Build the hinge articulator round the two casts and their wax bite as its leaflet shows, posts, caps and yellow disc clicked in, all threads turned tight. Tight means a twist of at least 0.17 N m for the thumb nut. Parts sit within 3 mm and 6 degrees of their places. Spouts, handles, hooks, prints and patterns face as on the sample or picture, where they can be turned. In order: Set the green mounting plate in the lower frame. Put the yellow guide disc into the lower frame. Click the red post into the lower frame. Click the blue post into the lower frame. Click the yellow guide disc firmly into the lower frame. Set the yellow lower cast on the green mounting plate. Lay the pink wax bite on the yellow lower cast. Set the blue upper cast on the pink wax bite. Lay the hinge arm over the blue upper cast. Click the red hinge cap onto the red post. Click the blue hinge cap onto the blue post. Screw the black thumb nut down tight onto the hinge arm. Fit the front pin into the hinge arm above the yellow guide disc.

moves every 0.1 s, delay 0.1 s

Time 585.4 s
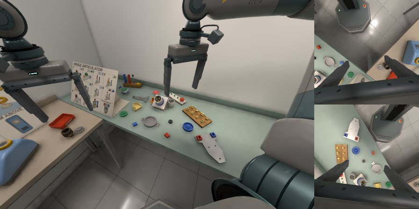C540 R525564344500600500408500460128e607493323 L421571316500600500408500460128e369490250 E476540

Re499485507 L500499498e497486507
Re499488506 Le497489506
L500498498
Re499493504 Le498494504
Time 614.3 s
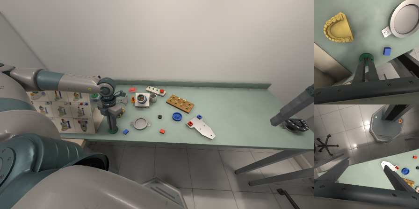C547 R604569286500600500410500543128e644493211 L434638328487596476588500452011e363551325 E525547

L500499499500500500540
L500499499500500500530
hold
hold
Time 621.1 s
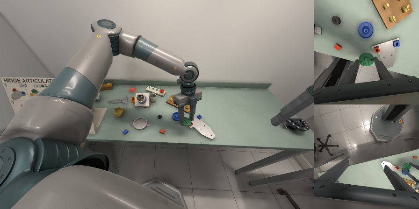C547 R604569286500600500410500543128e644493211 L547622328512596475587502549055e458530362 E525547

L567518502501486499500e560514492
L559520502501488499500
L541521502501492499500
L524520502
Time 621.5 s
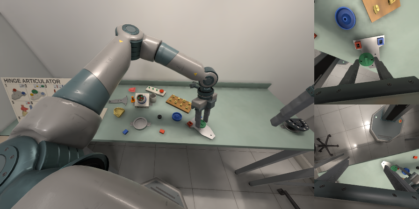C547 R604569286500600500410500543128e643493211 L564628328515596477581502558055e475534360 E525547

L509514502
L502508501501499499500
hold
hold
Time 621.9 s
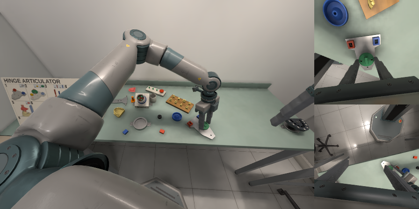C547 R604569286500600500410500543128e643493211 L567632329516596478580500560055e478537359 E525547

hold
L499499500
hold
L498499501
L497499501
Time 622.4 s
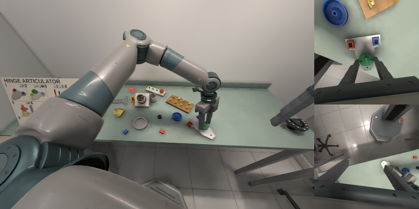C547 R604569286500600500410500543128e643493211 L567632329516596478580500560055e478537359 E525547

hold
hold
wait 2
L498503498
L498507497
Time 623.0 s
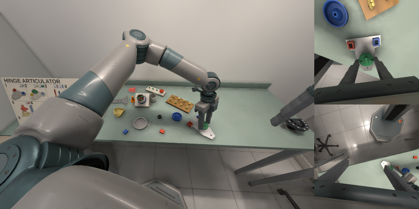C547 R604569286500600500410500543128e643493211 L567632329516596478580500560055e477537359 E525547

L498511497
L498511499
L498510500
L498508500
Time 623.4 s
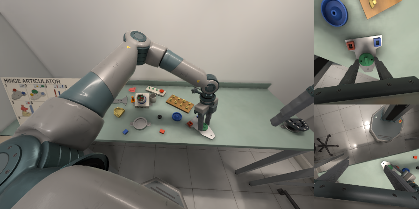C547 R604569286500600500410500543128e643493211 L566635329516596478580500560055e478539360 E525547

hold
L499502499
hold
hold
hold
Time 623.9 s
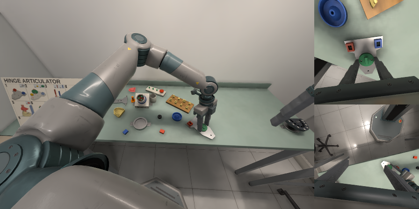C547 R604569286500600500410500543128e644493211 L566637329516596478580500560055e478540360 E525547

L499500499500499500512
L499499499
hold
hold
L498497500
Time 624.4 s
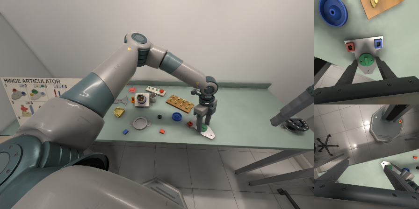C547 R604569286500600500410500543128e643493211 L566637329516596478580500561067e478539360 E525547

L498490500
L497481501500500499470
L487469507500496500500
L473462515501492500500
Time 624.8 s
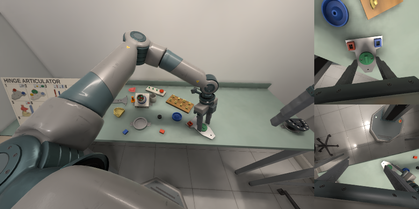C547 R604569286500600500410500543128e643493211 L565632329517596479579500561038e476537360 E525547

L458461524501488501500
L447466530501486501500
L441472534501484502500
L439476536501482502500
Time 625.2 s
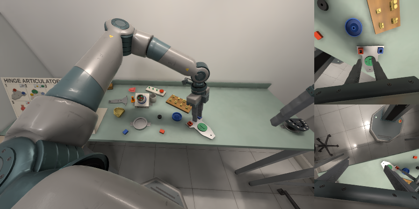C547 R604569286500600500410500543128e644493211 L551621338519597483569500572037e459527362 E525547

L438480537501481503500
L437482537501480503500
L436484537502479503500e438486492
L436485537502478503500e439487489
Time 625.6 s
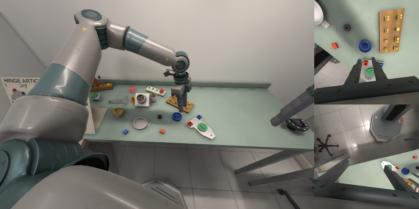C547 R604569286500600500410500543128e644493211 L531615350519597488552500586037e437522361 E525547

L436486537502478503500e441490487
L435487537501477503500e443493485
L435488538501477504500e445497484
L435489538501476504500e448499483
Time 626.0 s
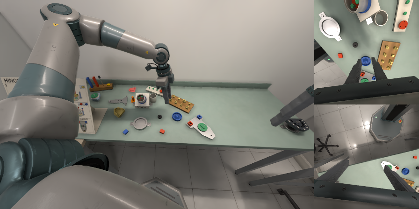C547 R604569286500600500410500543128e644493211 L511610363519598495528500596037e417519356 E525547

L435489537501476504500e451501482
L436490537500475504500e455502482
L435490537500475504500
L435491537500475504500
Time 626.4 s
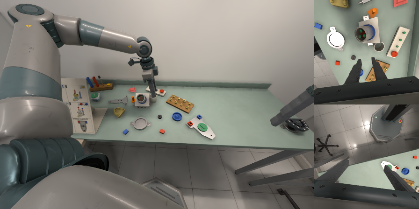C547 R604569286500600500410500543128e644493211 L490607375516599500501500600037e401520350 E525547

L434491537500475504500
L434492537500475504500
L434493536499475504500
L435493536499476504500e477506486
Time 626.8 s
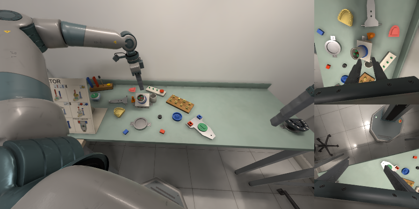C547 R604569286500600500410500543128e644493211 L469605388512599503473501596037e389523343 E525547

L435493536499476504500e483498487
L435493536499476504500e489490488
L435493536499477504500e492491491
L435494536499477504500
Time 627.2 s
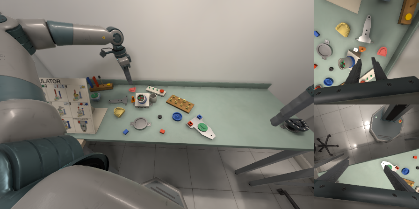C547 R604569286500600500410500543128e644493211 L448603400507600503449501586037e383522339 E525547

L435494537499478504500e493508497
L435495537499478503500e494518501
L435496536499480503500e495525504
L435498535498480503500e499525506
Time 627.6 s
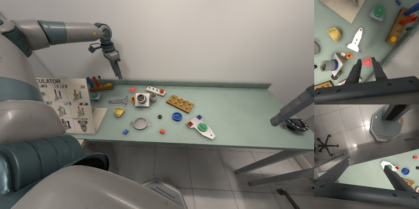C547 R604569286500600500410500543128e644493211 L427602412504600503429501571037e380527338 E525547

L435499535498482503500e506517509
L435500535498483502500e513511513
L439503533499485502500e518507516
L446506530500487502500
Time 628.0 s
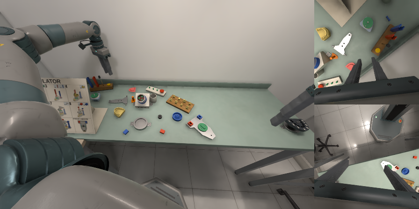C547 R604569286500600500410500543128e644493211 L406602424502600500417501555037e383531341 E525547

L461510522500491502500
L477512513500494502500
L490510506
L497505502501499501500
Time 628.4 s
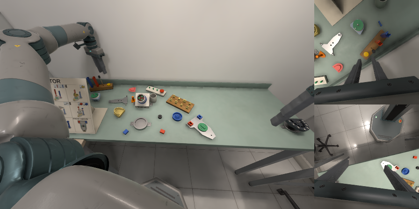C547 R604569286500600500410500543128e644493211 L396606429500600499412501548037e387534345 E525547

L500501500
hold
hold
hold
hold
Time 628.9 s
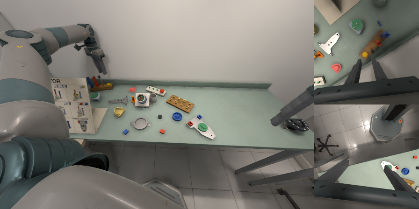C547 R604569286500600500410500543128e644493211 L396607430500600500412500548037e387534345 E525547

hold
L502498497
hold
L502498497
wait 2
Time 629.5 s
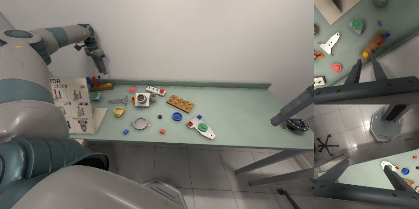C547 R604569286500600500410500543128e644493211 L396606429500600500412500548037e386534345 E525547

L501507498500500500506
L502518498
L503537497
L505552497
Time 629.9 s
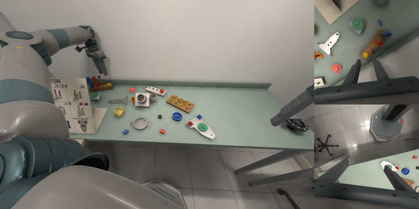C547 R604569286500600500410500543128e644493211 L397612429500600500412500548043e386536345 E525547

L505557497
L504552497
L503538498
L501525498
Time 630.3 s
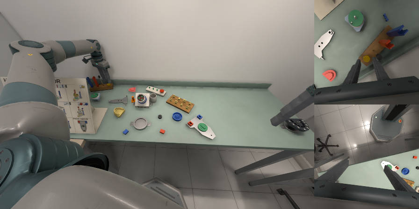C547 R604569286500600500410500543128e644493211 L398630429500600500412500548043e387543346 E525547

L501513499
hold
hold
hold
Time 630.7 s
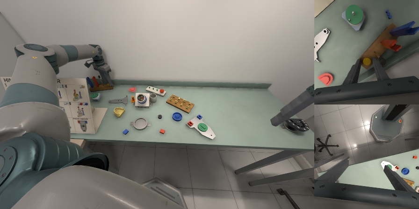C547 R604569286500600500410500543128e644493211 L398633429500600500412500548043e387545347 E525547

L501498498500500500460
L500498498500500500460
L500498498500500500474
hold
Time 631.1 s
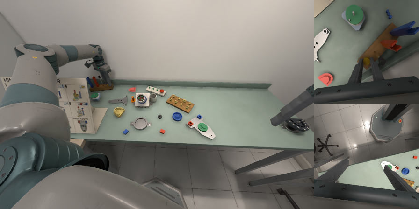C547 R604569286500600500410500543128e644493211 L398633429500600500412500548026e387545346 E525547

hold
hold
hold
hold
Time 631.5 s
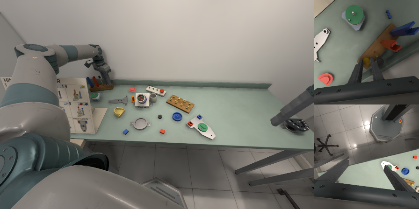C547 R604569286500600500410500543128e644493211 L398633429500600500412500548026e387545346 E525547

L501490499
L501480499
L505465496500502500500
L511453492500506500500
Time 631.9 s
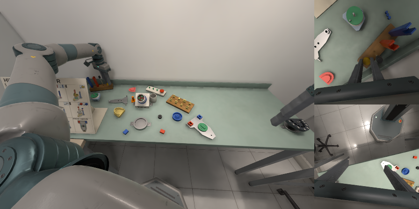C547 R604569286500600500410500543128e644493211 L398628429500600500412500548026e386543346 E525547

L523448484500509500500
L535450476500512500500
L547459469500514500500
L554467464499516500500
